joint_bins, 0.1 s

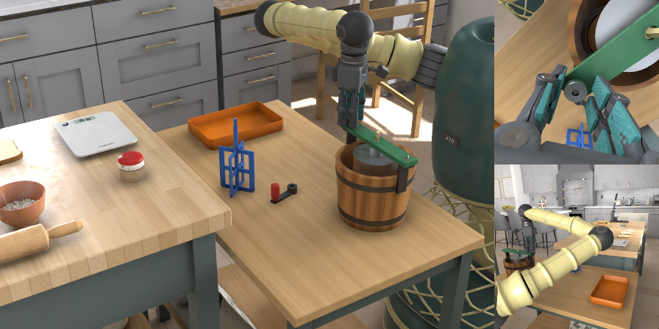R joints 109 36 102 119 116 102 -38, 540 -31 238, -1 0 -100, 82 57 -1, 37. Torso joints 405. Camera 1530 1201 1010, -42 -76 -50, -87 50 -2

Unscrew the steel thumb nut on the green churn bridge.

131 129 124 129 128 125 167 85 129
